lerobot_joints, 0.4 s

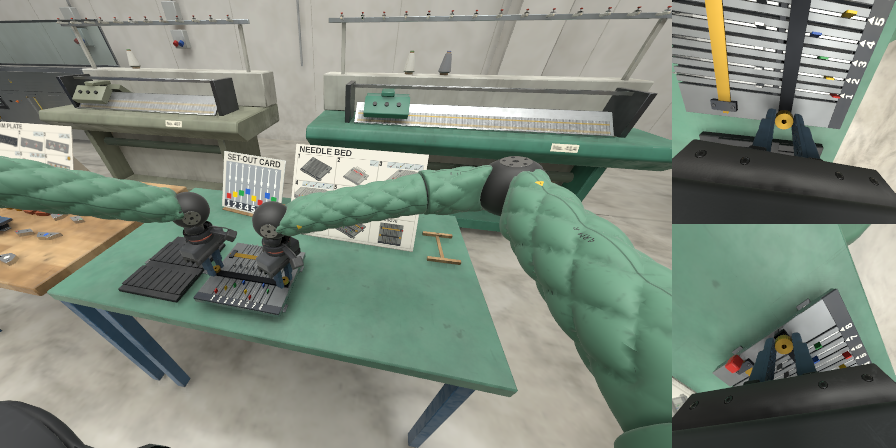R joints 91 3 -101 107 -92 79 -144, 542 253 65, 0 0 -100, -93 38 0, 24. L joints -28 113 6 129 91 -59 130, 541 470 65, 0 0 -100, -100 9 0, 24. Torso joints 668. Base. Head 12 37. Camera 147 24 591, 78 16 -60, 20 -98 0
{"right_j1.pos": 91.5, "right_j2.pos": 3.2, "right_j3.pos": -101.0, "right_j4.pos": 106.8, "right_j5.pos": -92.1, "right_j6.pos": 79.1, "right_j7.pos": -144.1, "right_grip.pos": 21, "left_j1.pos": -28.0, "left_j2.pos": 112.7, "left_j3.pos": 5.5, "left_j4.pos": 128.6, "left_j5.pos": 90.7, "left_j6.pos": -58.9, "left_j7.pos": 130.1, "left_grip.pos": 22, "t1.pos": 667.9, "forward.pos": 0.0, "left.pos": 0.0, "turn_left.pos": 0.0, "pan.pos": 11.6, "tilt.pos": 36.6}

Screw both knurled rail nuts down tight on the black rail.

{"right_j1.pos": 90.9, "right_j2.pos": 3.4, "right_j3.pos": -100.6, "right_j4.pos": 106.8, "right_j5.pos": -92.4, "right_j6.pos": 79.4, "right_j7.pos": -92.9, "right_grip.pos": 0, "left_j1.pos": -28.2, "left_j2.pos": 111.9, "left_j3.pos": 5.8, "left_j4.pos": 128.6, "left_j5.pos": 90.2, "left_j6.pos": -59.2, "left_j7.pos": 78.9, "left_grip.pos": 0, "t1.pos": 669.3, "forward.pos": 0.0, "left.pos": 0.0, "turn_left.pos": 0.0, "pan.pos": 11.6, "tilt.pos": 36.6}
